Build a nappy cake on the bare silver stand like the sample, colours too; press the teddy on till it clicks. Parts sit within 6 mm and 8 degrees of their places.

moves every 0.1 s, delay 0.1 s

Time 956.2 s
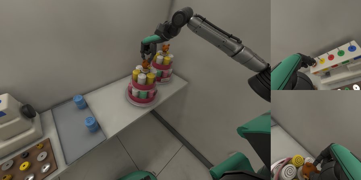C545 R518564369498600502427497568006t514532624i515561625m506544574r490540566l478539560e601540302 L376544257500600501579500439096t515512623i521394624m504394625r487393622l472396602e387535168 E478538

hold
R501515501t501501501
R501507501
R501500502
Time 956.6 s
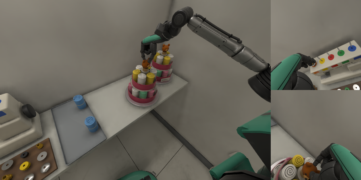C545 R519564369499600502427498568005t514532624i515562625m506544574r490540566l478539560e601540301 L376544257500600500579500439096t515512623i521394624m504394625r487393622l472396602e387535167 E478538

R501495501498497499500t501497501i499504501
R500494500500484499500t501492500i499509500
R500495500501472500500t501491500i500509500
R500497500500477500500t500495499i500505499
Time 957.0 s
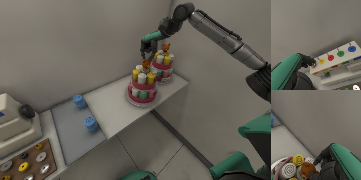C546 R519562368500600500418500558012t515528625i515566626m506544575r490540566l478539560e600540301 L377544256500600500579500439096t515512623i521394624m504394625r487393622l472396602e387535166 E478538

Ri500501500
hold
R500500500t500498500i500502500
R500503500t500492500i500507499
R500507500t500491500i500509499
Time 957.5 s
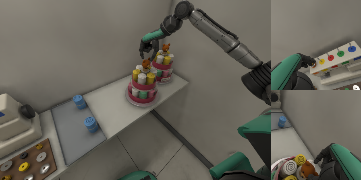C546 R519562368500600500411500545017t516524624i515570626m506544574r490540566l478539560e598540303 L376544256500600500579500439096t515512623i521394624m504394625r487393622l472396602e387535166 E478538

R500509500i500507500
R500510500
R500511500
R500511499
